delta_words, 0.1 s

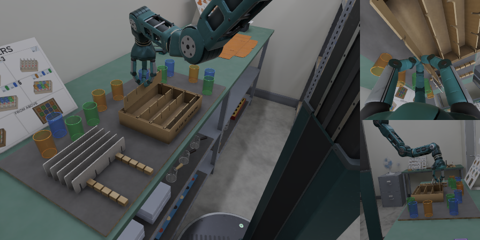R -121 437 804, -3 99 -17, 5 -17 -98, 0, tips 0 -8 151, 9 5 153, -6 3 152. Base. Camera 569, 3 61 79, 100 -5 0

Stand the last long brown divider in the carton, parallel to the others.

R down 5 cw 1 close 1t500510494i482490489m515492490
